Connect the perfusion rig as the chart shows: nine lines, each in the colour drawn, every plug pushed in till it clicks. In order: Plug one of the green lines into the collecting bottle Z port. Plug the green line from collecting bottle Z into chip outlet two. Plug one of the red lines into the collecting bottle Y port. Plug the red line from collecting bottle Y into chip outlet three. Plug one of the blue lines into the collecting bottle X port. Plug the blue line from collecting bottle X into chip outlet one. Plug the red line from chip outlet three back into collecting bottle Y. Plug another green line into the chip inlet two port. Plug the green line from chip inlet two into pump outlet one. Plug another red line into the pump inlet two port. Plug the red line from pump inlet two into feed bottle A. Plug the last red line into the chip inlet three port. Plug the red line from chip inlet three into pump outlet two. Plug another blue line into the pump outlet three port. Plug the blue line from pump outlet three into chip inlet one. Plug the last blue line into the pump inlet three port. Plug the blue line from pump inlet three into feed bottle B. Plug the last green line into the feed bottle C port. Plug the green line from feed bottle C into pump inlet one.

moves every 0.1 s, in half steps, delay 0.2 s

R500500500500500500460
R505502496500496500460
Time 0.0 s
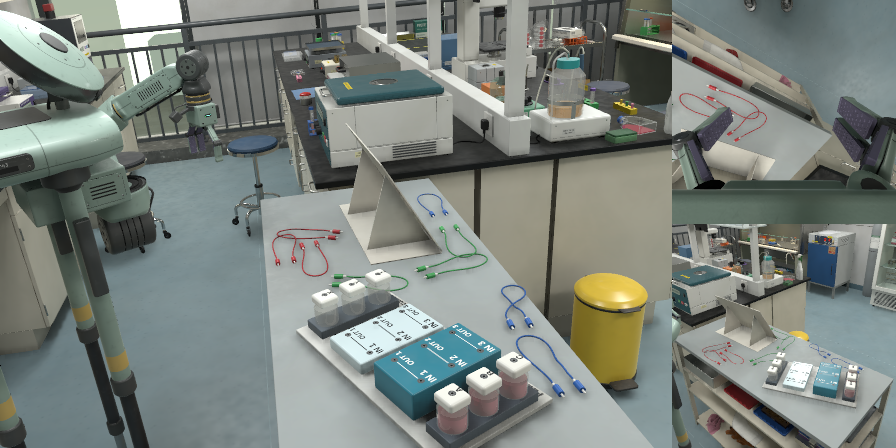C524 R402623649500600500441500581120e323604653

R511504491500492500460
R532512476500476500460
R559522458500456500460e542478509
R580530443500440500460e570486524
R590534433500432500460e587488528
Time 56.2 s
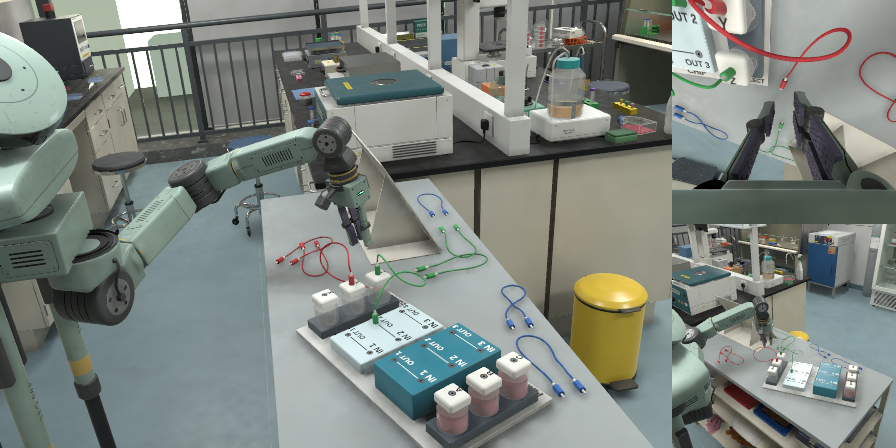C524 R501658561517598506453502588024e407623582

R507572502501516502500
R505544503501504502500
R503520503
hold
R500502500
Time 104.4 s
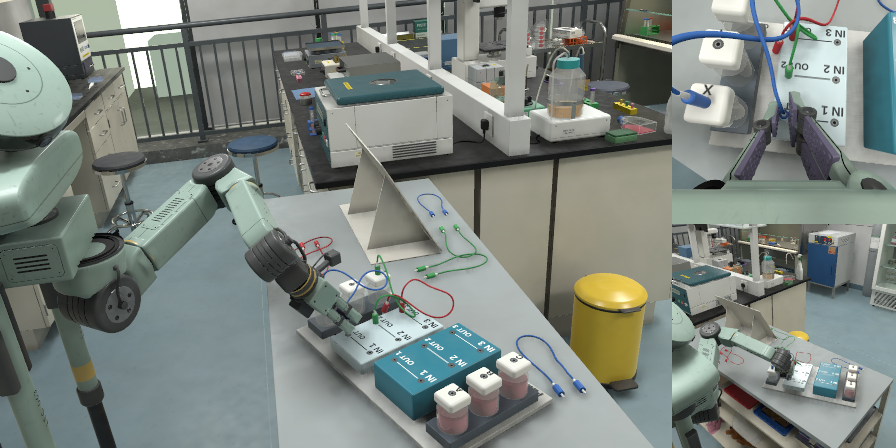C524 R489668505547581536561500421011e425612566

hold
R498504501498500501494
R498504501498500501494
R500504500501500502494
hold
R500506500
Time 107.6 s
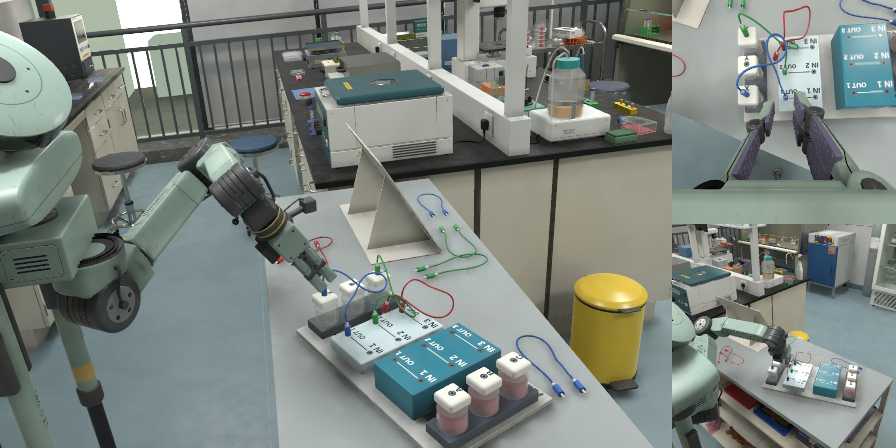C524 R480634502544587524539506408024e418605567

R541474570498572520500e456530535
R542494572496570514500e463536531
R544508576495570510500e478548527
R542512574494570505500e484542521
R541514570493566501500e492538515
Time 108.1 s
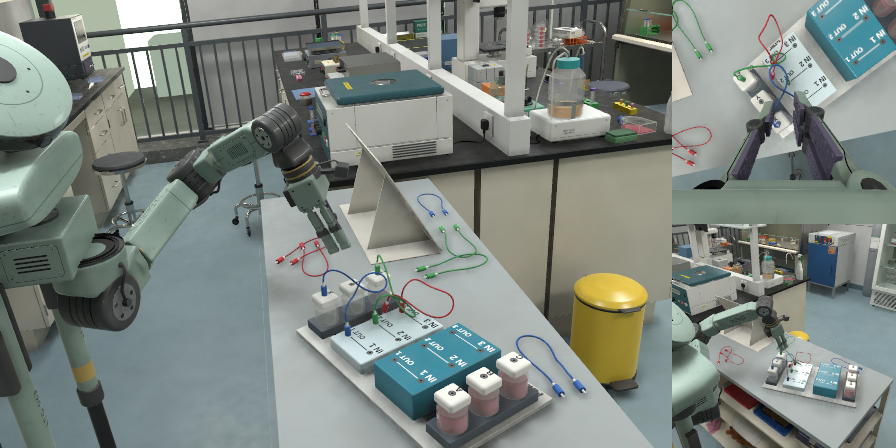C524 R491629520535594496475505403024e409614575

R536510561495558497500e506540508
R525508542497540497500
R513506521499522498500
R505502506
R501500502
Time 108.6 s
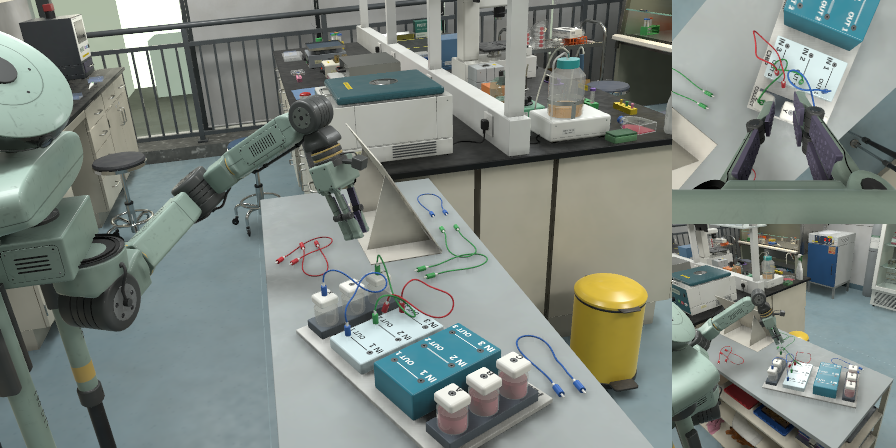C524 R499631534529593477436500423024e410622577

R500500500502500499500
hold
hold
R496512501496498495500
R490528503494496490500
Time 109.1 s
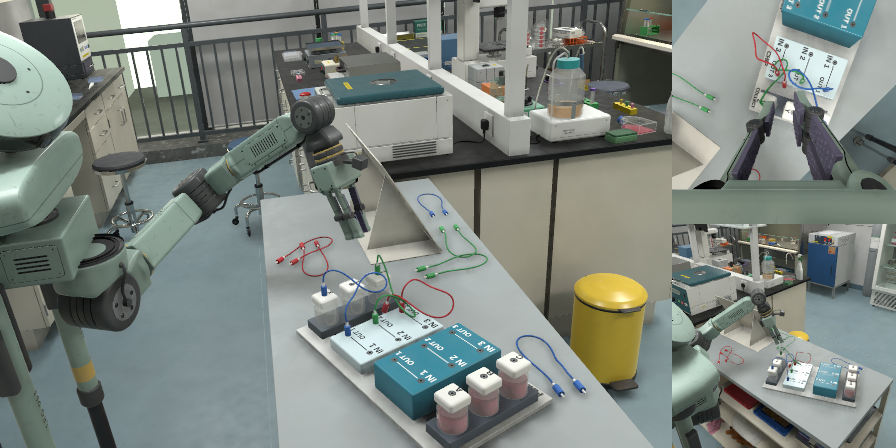C524 R499632534530593477436501424024e410622577

R481550508490494482500
R478566508486492478500
R488568502486492480500
R505560493491496487500
R518554484
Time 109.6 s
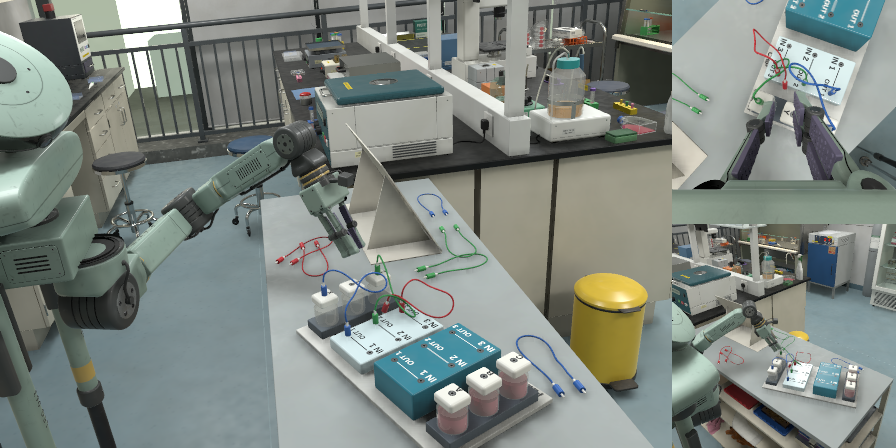C524 R495646535546584470441503419024e397640584

R527548479
R533540477
R533532477
R530532480
R527536482
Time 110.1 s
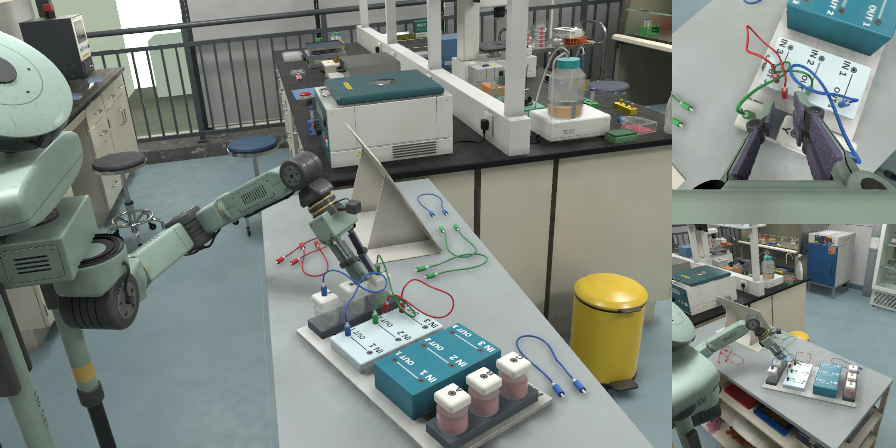C524 R502657530547583469441504420024e400647582

R521532487
R512520492
R506510498
R502502499
hold
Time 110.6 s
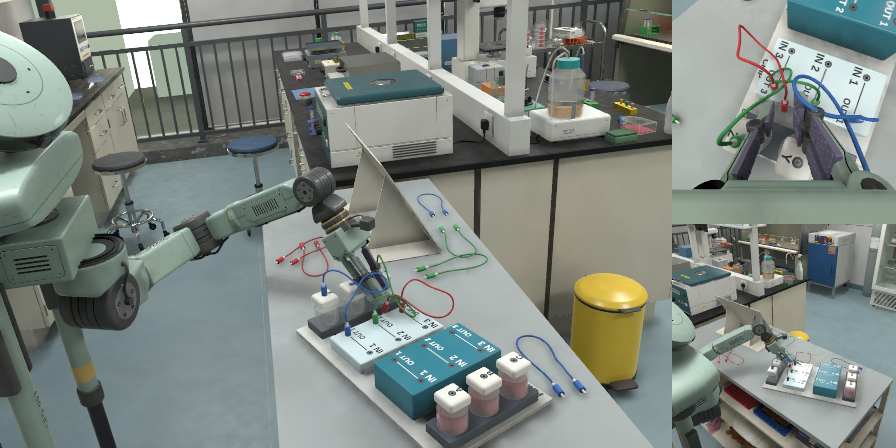C524 R507663527547583469441504420024e404650581

hold
R500500500
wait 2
R505506496
R509514492
R514524488
R514528488
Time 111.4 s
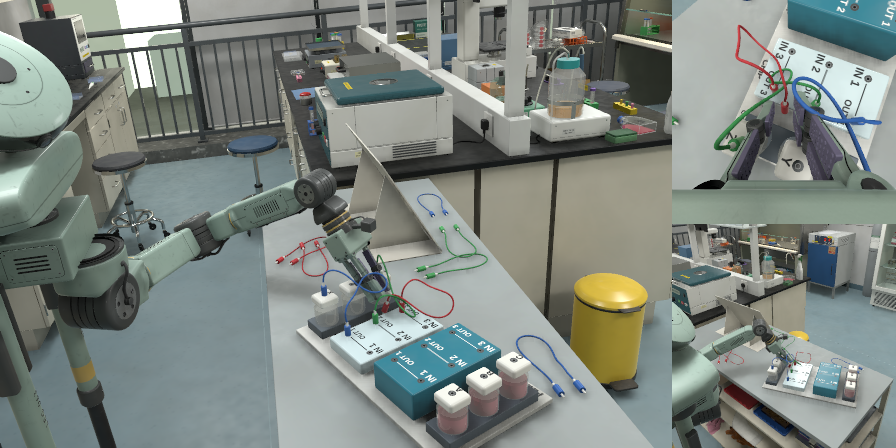C524 R508665526547583469441504420024e405650581

R512522492
R507514496
R503506497
R502502499
hold
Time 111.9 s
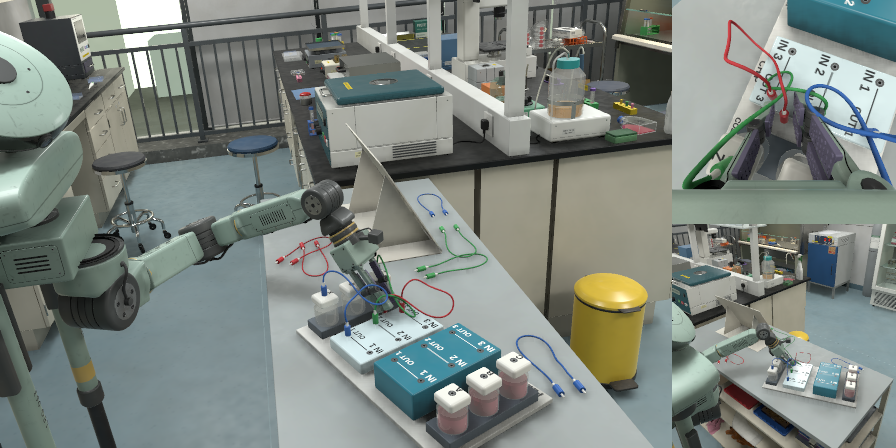C524 R510670524547583469441504420024e406653580

R500500500500498500485
hold
R500500500500500500500
hold
hold
hold
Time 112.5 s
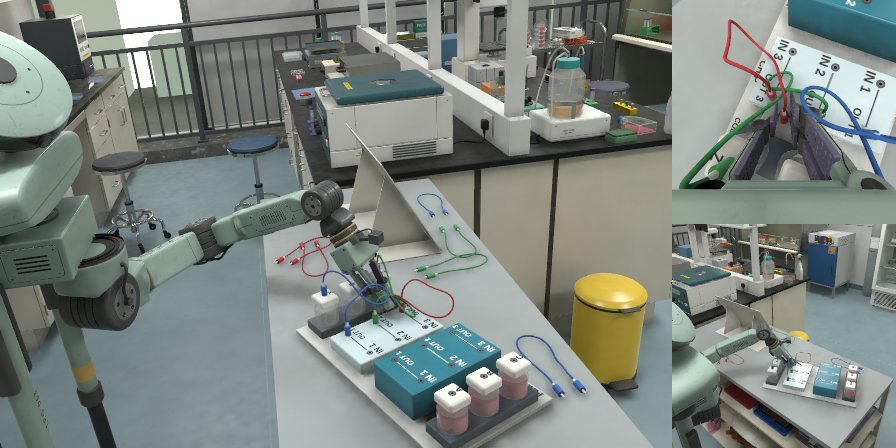C524 R510670524547583470441504419012e406652580

hold
hold
R497492503
R494482508
R489470515
R484462519
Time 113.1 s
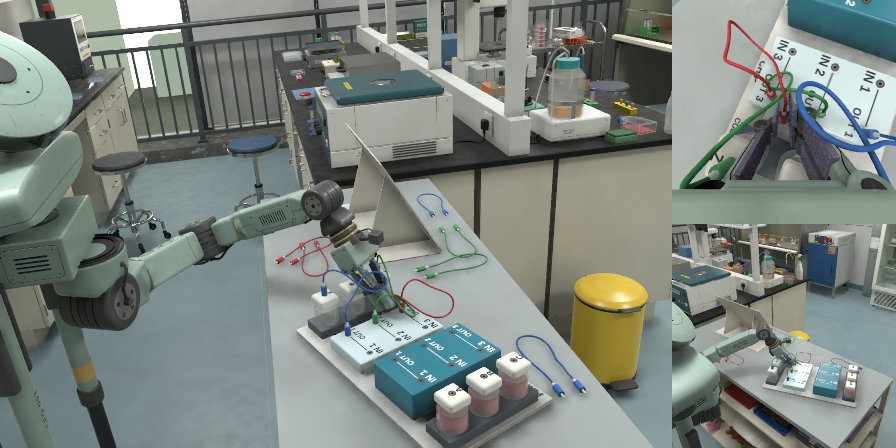C524 R510668525547583470441504419011e406652580

R483458520
R483456520
R483456517499500498500
R480456514496500498500
R475454508493502495500
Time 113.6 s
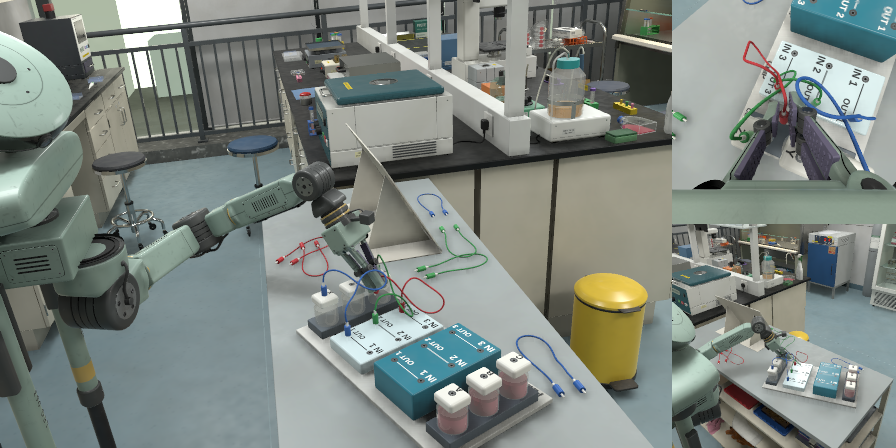C524 R506658529547583470441504419011e403646582

R472458501490504495500
R469472498489504493500
R471492496492502494500e474532504
R476506497493502495500e480530501
R485508497e487522500
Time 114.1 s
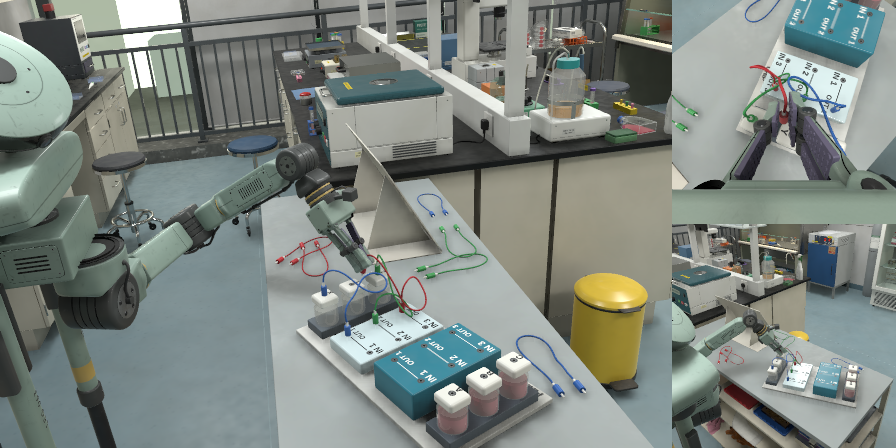C524 R498648530551578463440501420011e396649583

R492506499e494512500
R498502501e496502501
hold
hold
hold
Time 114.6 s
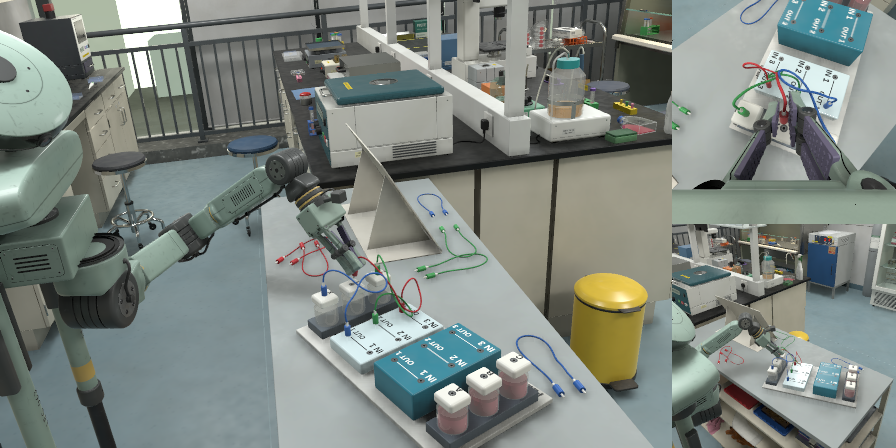C524 R496650530551576461439500421011e394652583

R494510502
R490520506499500498500
R491520505
R497512503
R500510500
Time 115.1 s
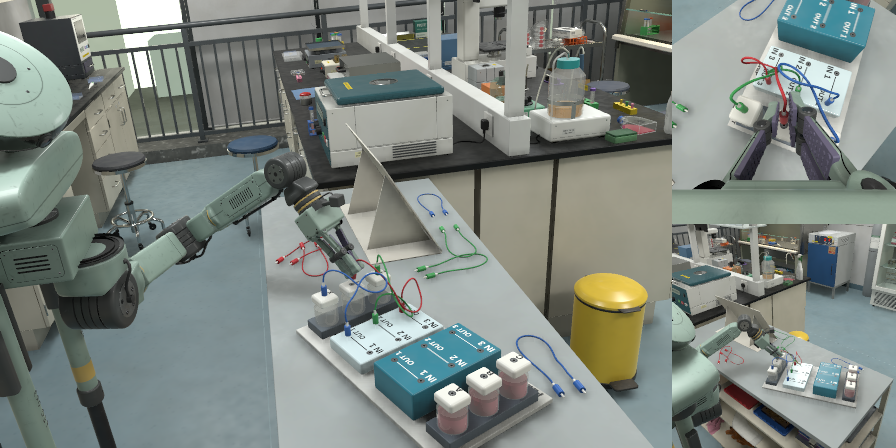C524 R494653531552576460439500421011e392655583

R498510501
R495506504501500502500
R494502505503500503500
R492502506502500506500
hold
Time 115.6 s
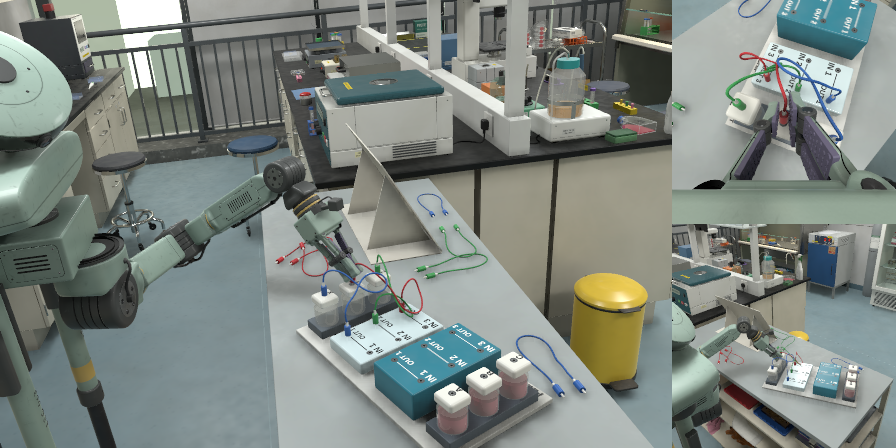C524 R494654531551576461439500421011e391655583

hold
hold
hold
R498504501501500502494
R498504501501500502494
R498502501501500502494
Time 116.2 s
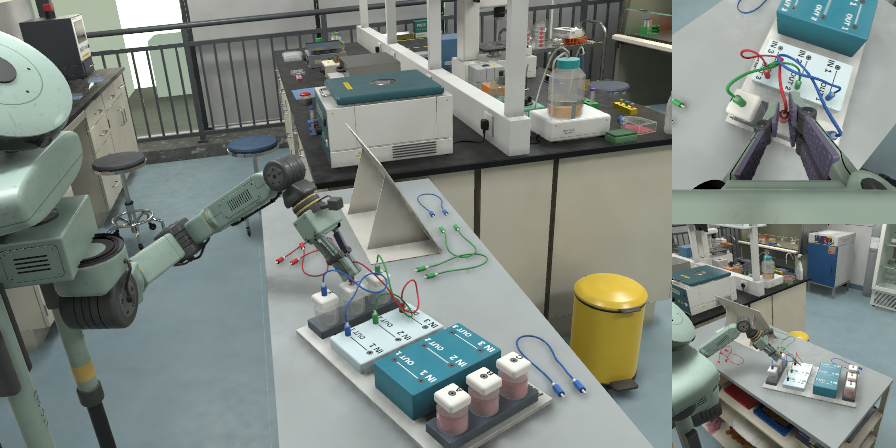C524 R493654532550577461439500421011e391655584

hold
R498506501
R498514504
R498522504
R498528504
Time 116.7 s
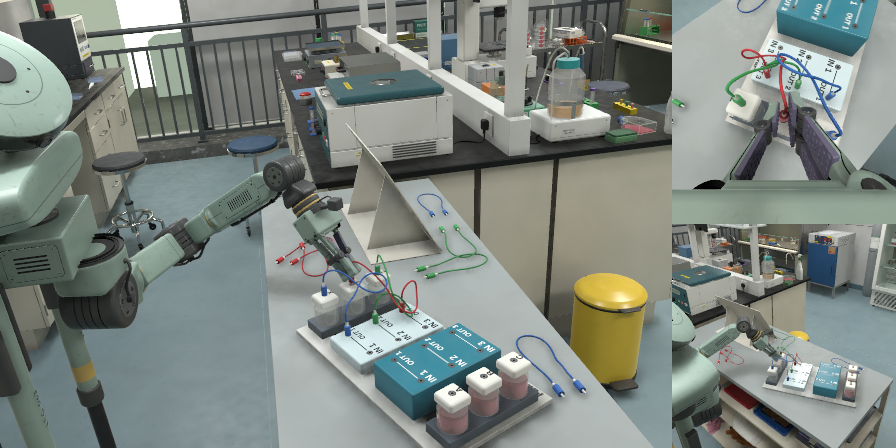C524 R493655532551577461439500421011e391655584

R500528503
hold
hold
R500512503
R500504503504500505513
R500502503
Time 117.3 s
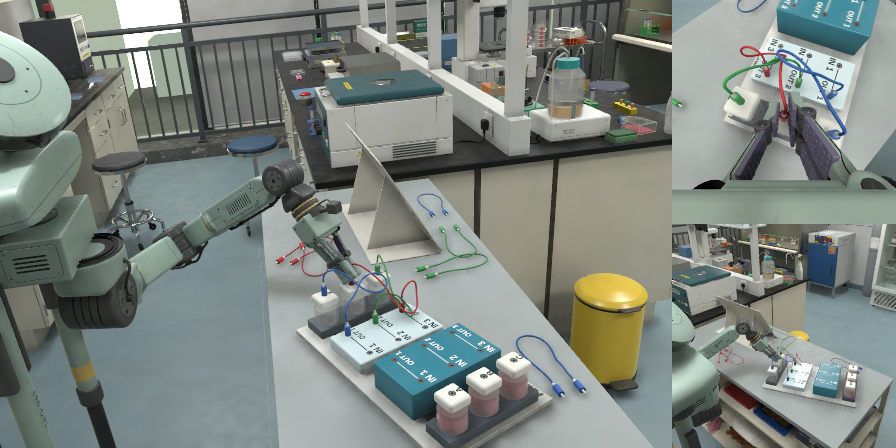C524 R493656532551576460439500421011e390657583

hold
hold
hold
R498496501
R494490505
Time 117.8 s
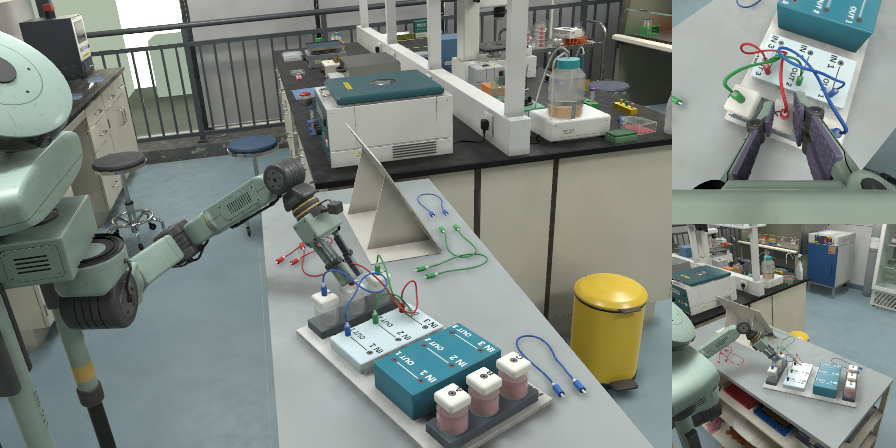C524 R493656532550578462439500421024e390655584

R483472511
R473454521
R462432530
R458418533
R463416537498496504500
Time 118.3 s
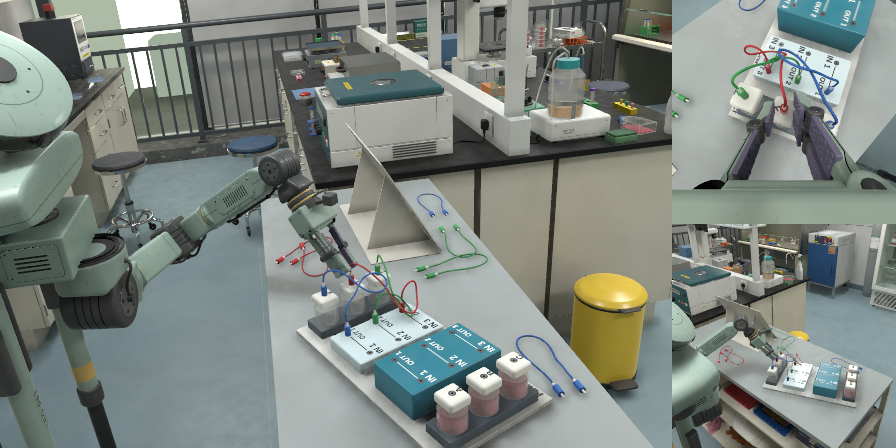C524 R487646537550578462439500421024e387651585

R478430542498490513500
R513468546498476525500
R551510548498462538500
R578540552499452545500
R588552554502444548500
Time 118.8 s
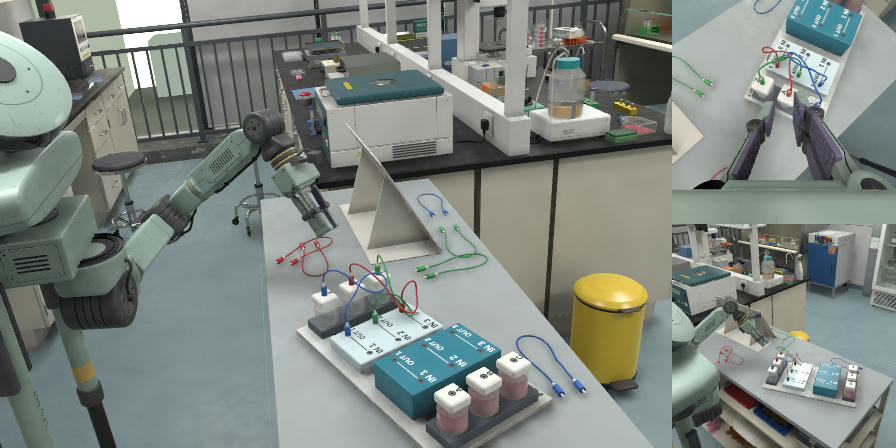C524 R487634548542585468454490412024e389634585

R592556556505440546500
R592556553511438543500
R585554551514440538500
R574546544515448530500
R553532531511464519500
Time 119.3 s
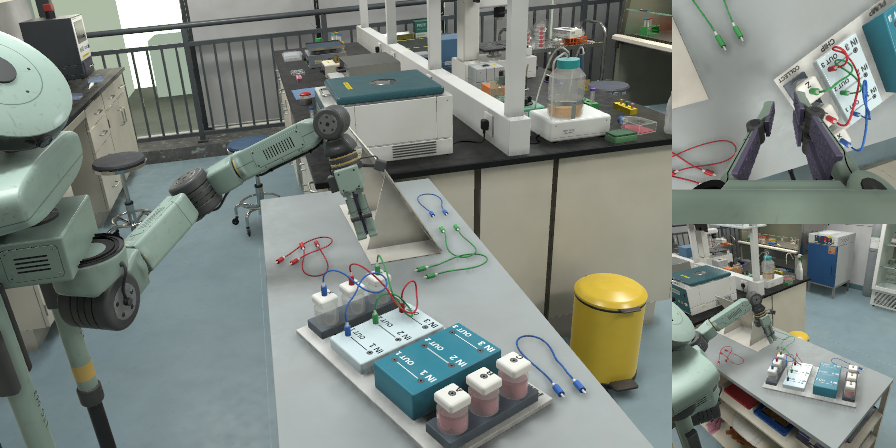C524 R508647561517597485505484401024e417619574

R530518517509480511500
R511508507505490503500
hold
hold
hold
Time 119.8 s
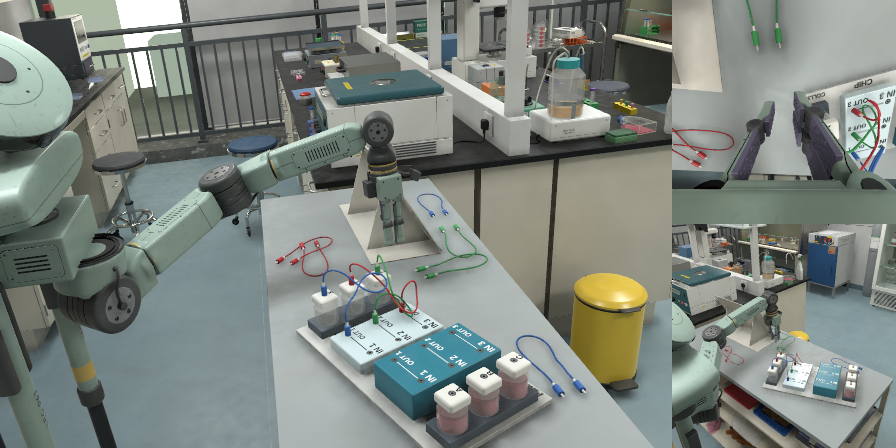C524 R518652566506600494530493405024e427618566

R500500500
B501500500
B509502500
B524505500
B539508500
B548510500
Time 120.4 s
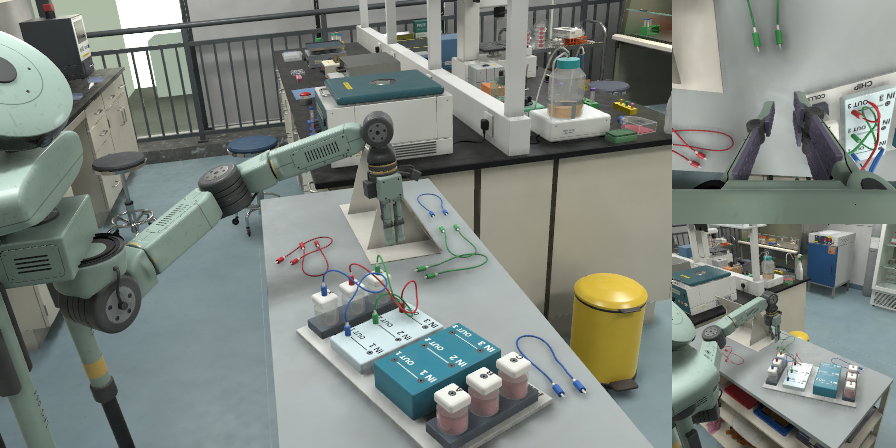C524 R521651568507600495530493405024e431617568

B549510500
B542509500
B527506500
hold
R494494500502500499500
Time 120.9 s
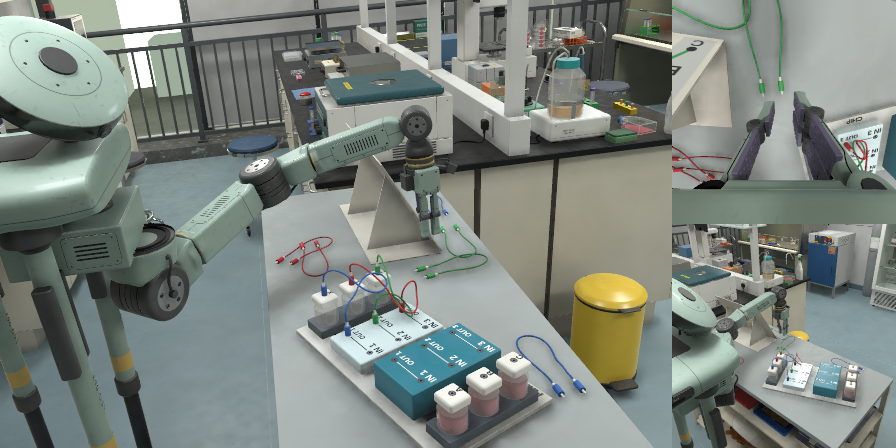C524 R543653575506600494530493405024e453618576

hold
hold
hold
hold
R500500500
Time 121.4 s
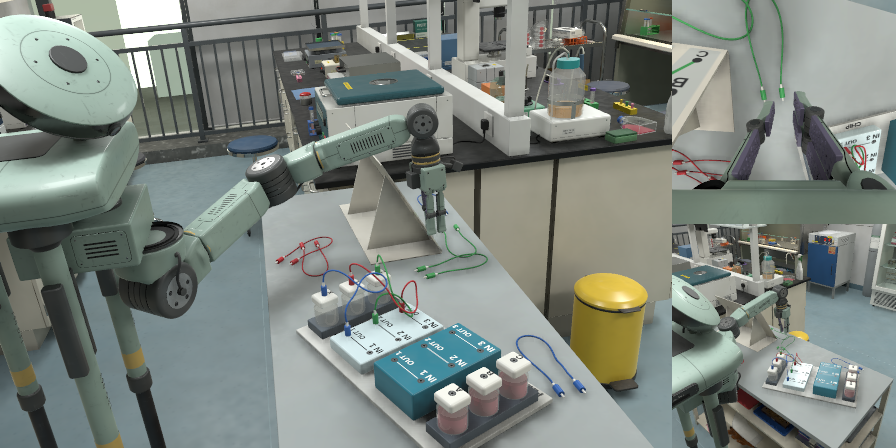C524 R543653576507600495530493405024e452617576

R500510500501496502500
R501524502503492503500
R503556500504488507500
R504586502506484510500
R504592502505486509500
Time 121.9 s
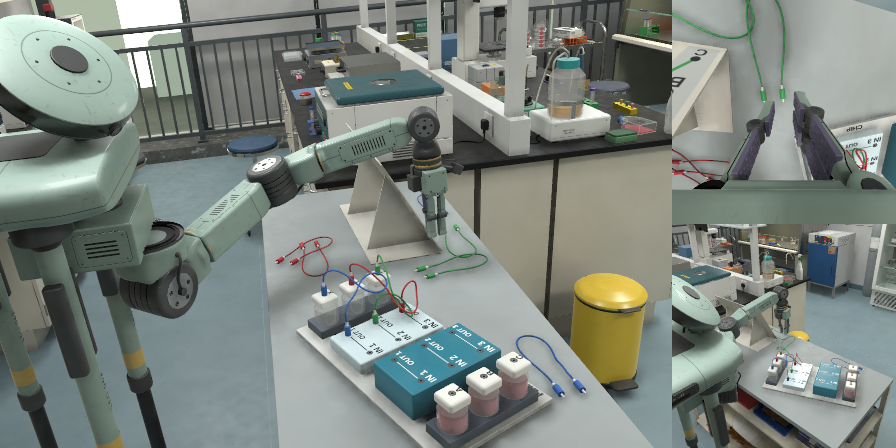C524 R543656576505600497533495406024e453620576

R501576502504492505500
R500546500
R500522500
R500508500500498500500
R500502500
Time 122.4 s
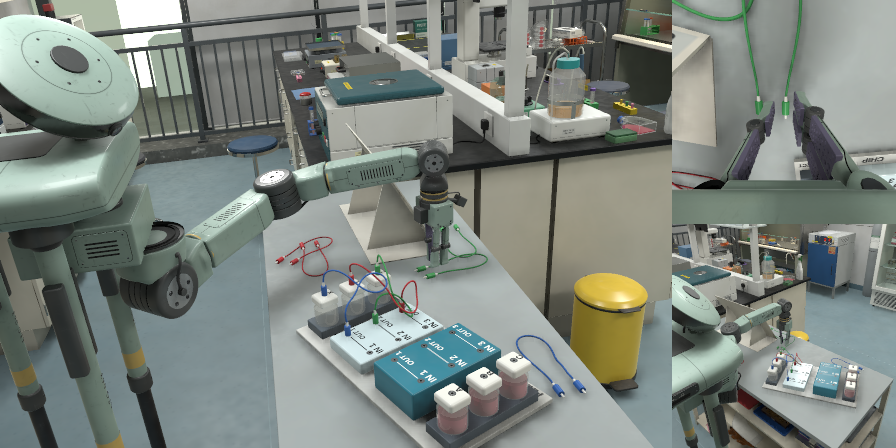C524 R544675576500600500541500409024e455627577

hold
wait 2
R502508499
R500518497
R500528497
R500534497499502498500
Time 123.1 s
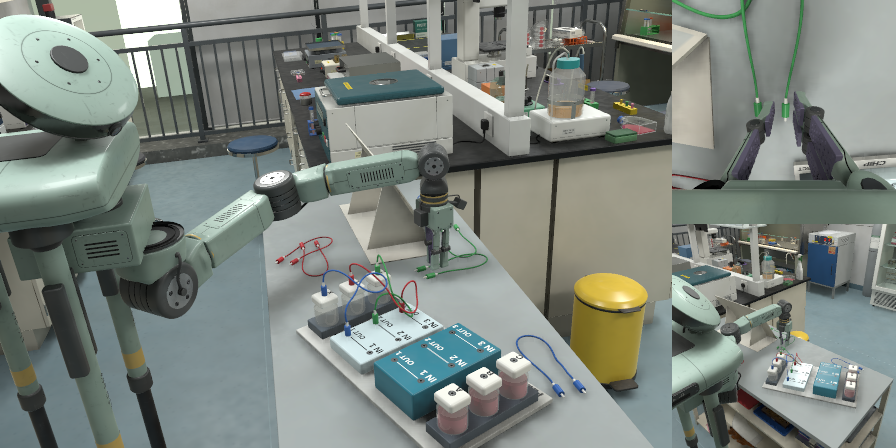C524 R544676576500600500542500409024e455628577

R500528497
R500518500500500500500
hold
hold
R500500500500500500490
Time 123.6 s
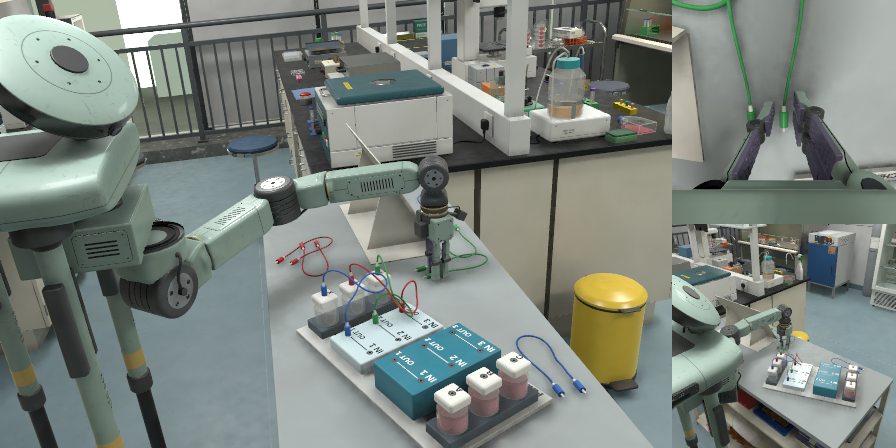C524 R544683575500600500541500409024e454631578

R500500500500500500485
hold
hold
hold
hold
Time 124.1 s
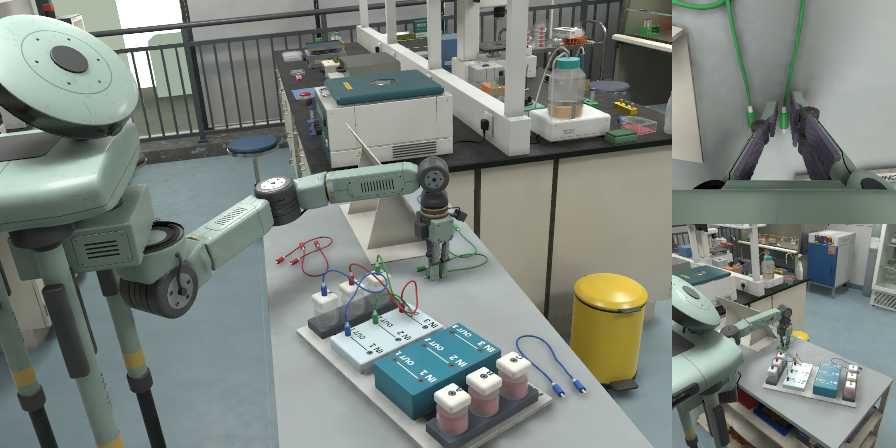C524 R544683575500600500541500409011e454631578

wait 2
R500496500
R500486500
R500466500500500497500
R500444500499498496500
R500422500498496488500
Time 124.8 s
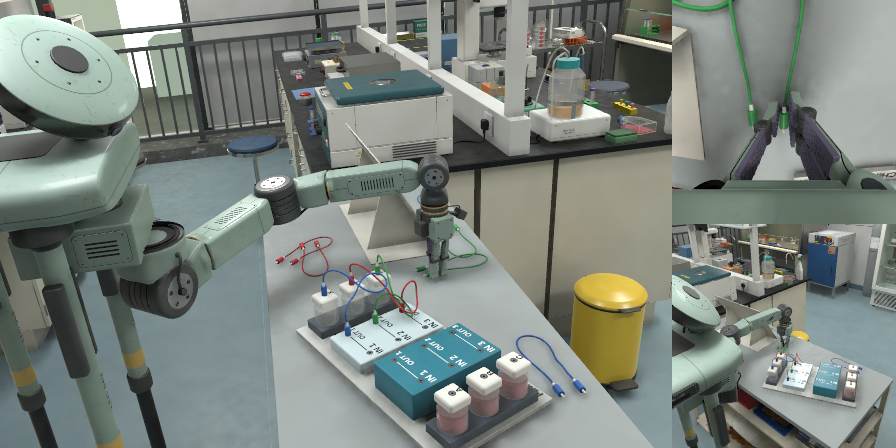C524 R544679575501600500541500409011e454629578

R502406499497492481500
R502394499495490478500
R503390500493490477500
R503390500495492475500
R503388500494490474500
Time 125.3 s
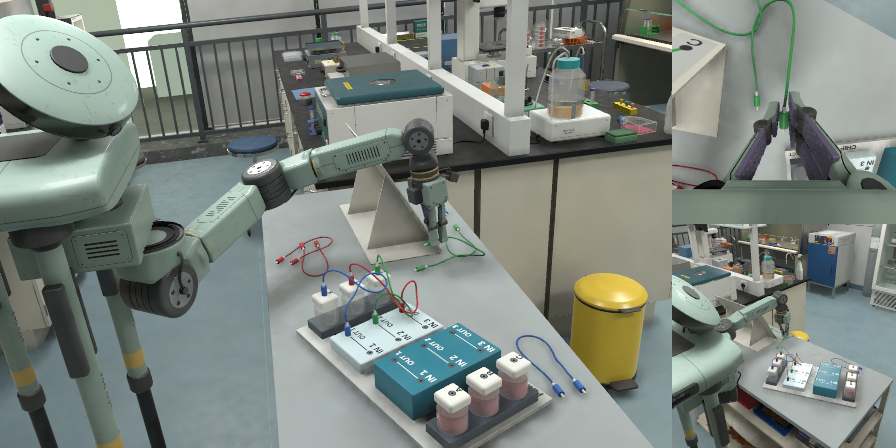C524 R545651575520598497547488413011e447619580

R500388500494490474500
R502388499494490474500
R503388500492492475500e480472498
R503388500492492475500e486474496
R503390500492490475500
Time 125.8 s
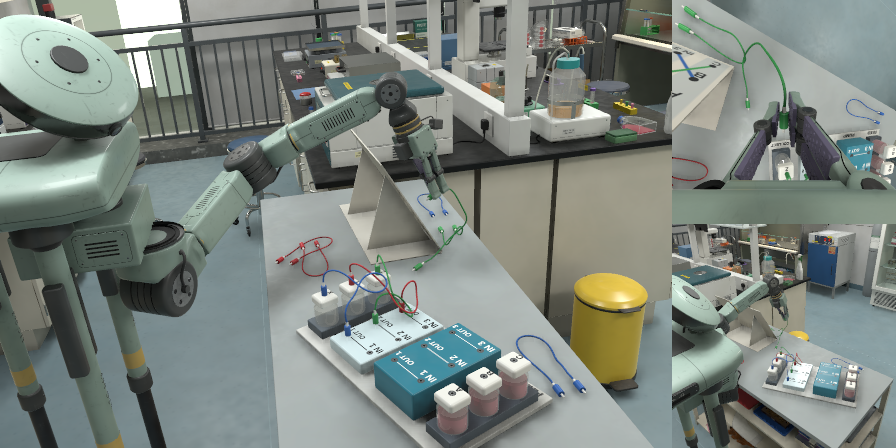C524 R545621575542590494549471418011e440609580

R503386500491490474500
R502386499491492474500
R503388500492492475500
R503396500491492477500
R502410499490494479500e509488489
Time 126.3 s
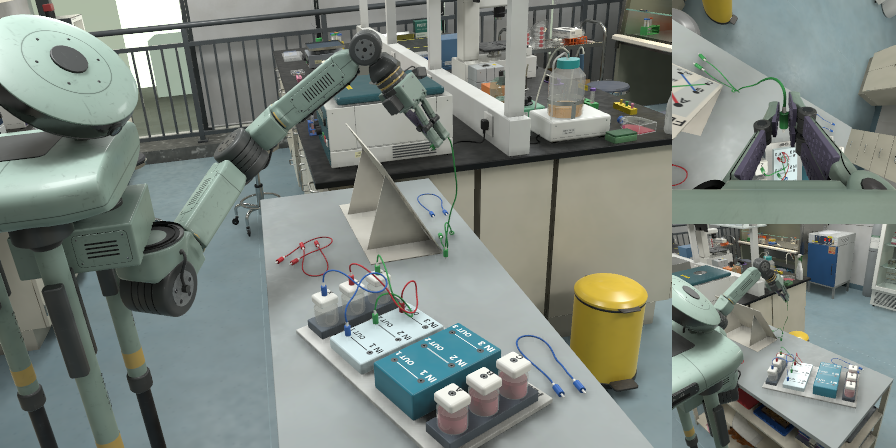C524 R545591575562578491547454425011e437600578

R500438500495496485500e512500492
R501470502498498491500
R503488500
hold
hold
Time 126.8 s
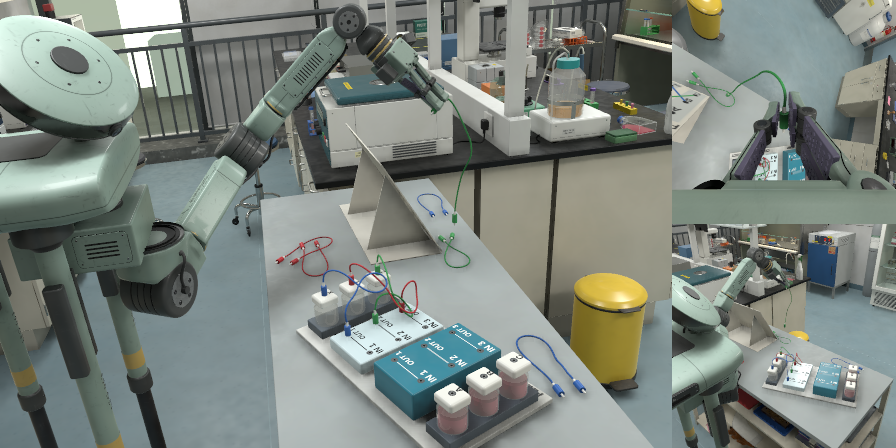C524 R546579575570571490545446428011e438598575

hold
hold
hold
hold
hold
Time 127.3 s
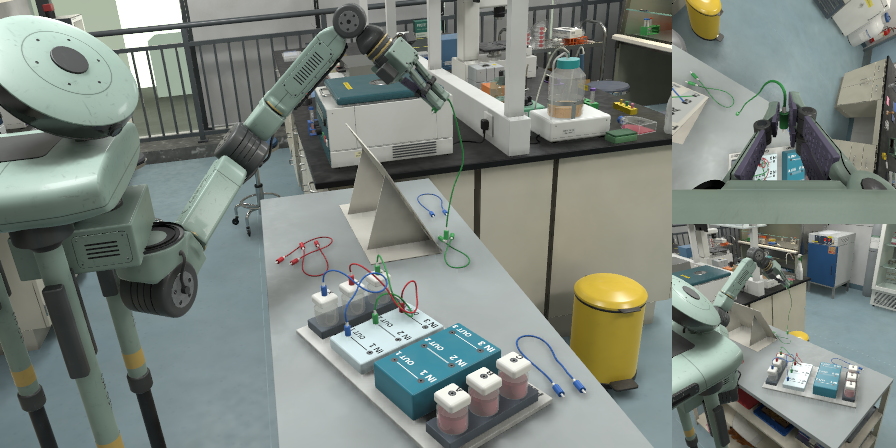C524 R546579575570571490545447428011e438598575

hold
hold
hold
hold
hold
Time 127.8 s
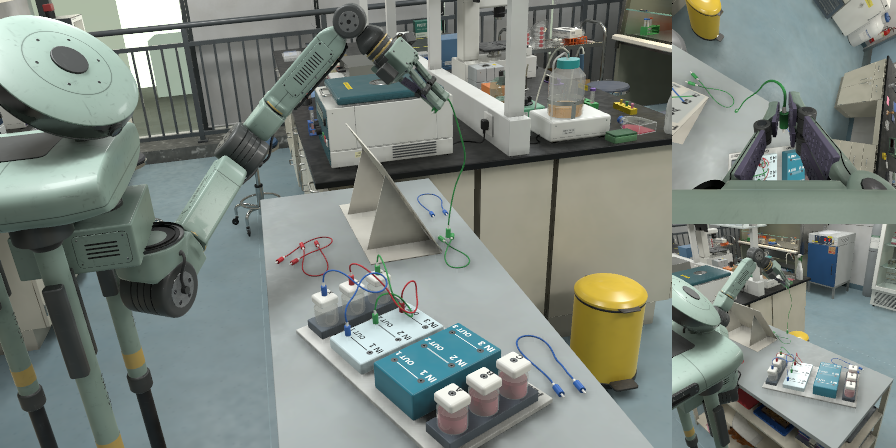C524 R546579575570571490545447428011e438598575

hold
hold
hold
hold
hold
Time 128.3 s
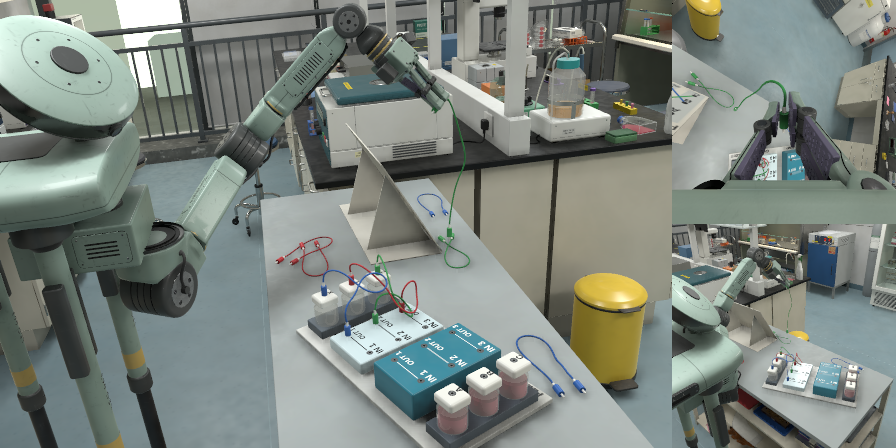C524 R546579575570571490545447428011e438598575

hold
hold
hold
hold
hold
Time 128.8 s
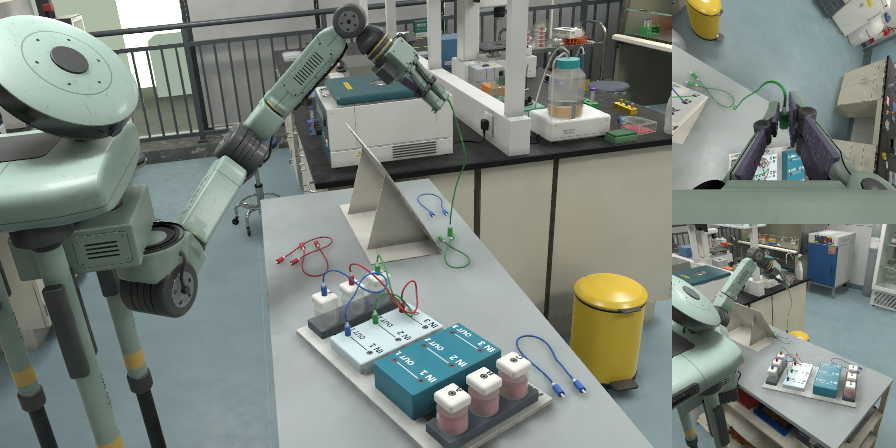C524 R546579575570571490545447428011e438598575

hold
hold
hold
hold
hold
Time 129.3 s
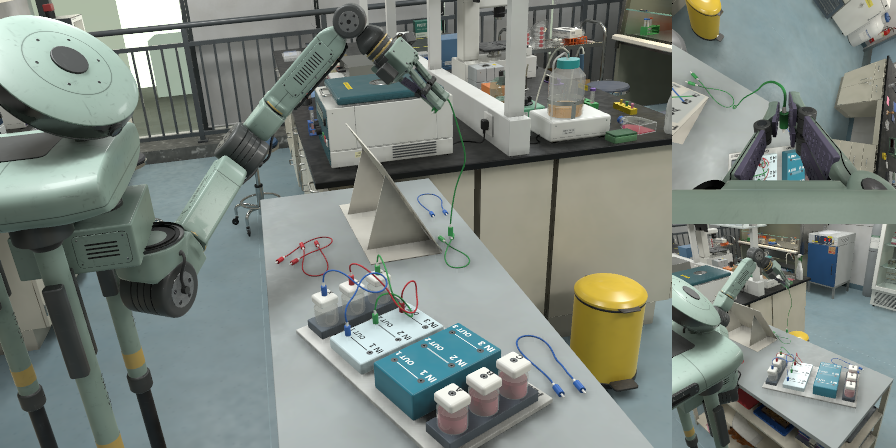C524 R546579575570571490545447428011e438598575

hold
R499508496501498502500
R500520487504496502500
R500546469513492502500
R501572452518488503500
R501590439522486505500
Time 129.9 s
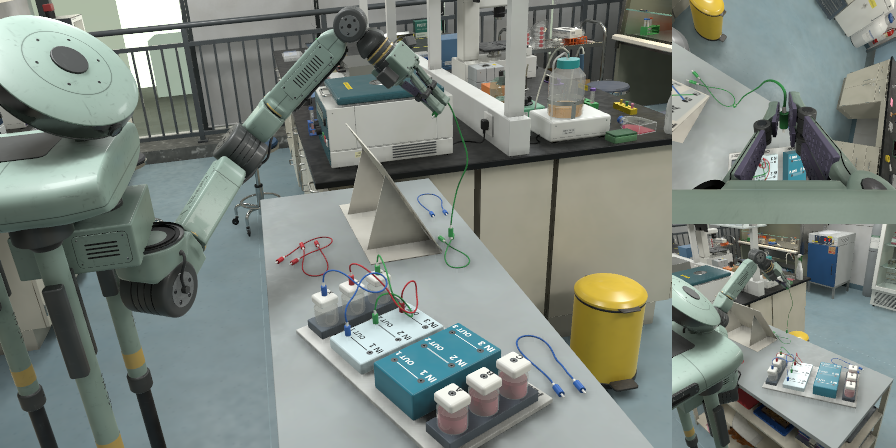C524 R546586570569573498549452427011e436600578

R500600435525484505500e500530516
R500602432525482505500e515528508
R502604428525482505500e519510497
R500602429527484504500e535516491
R498598430527484504500e551522486
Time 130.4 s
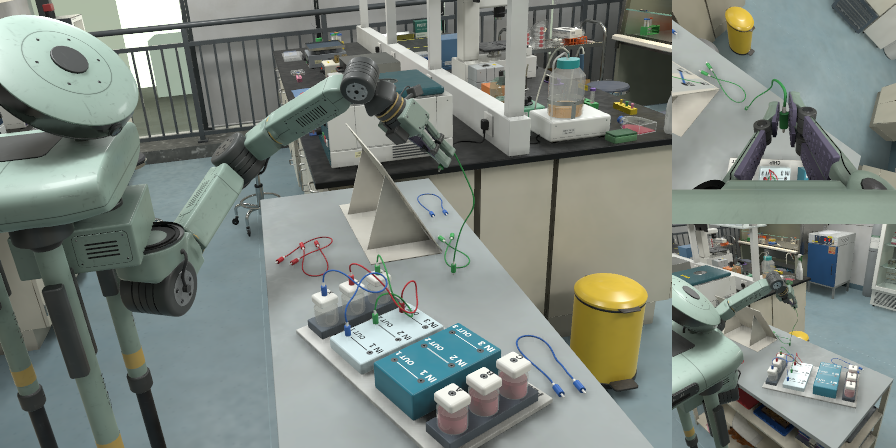C524 R546611554565572523561469427011e435605581

R503602429525484502500
R501600431527484501500
R498600430527484501500
R500598432526484499500
R501596433524484501500
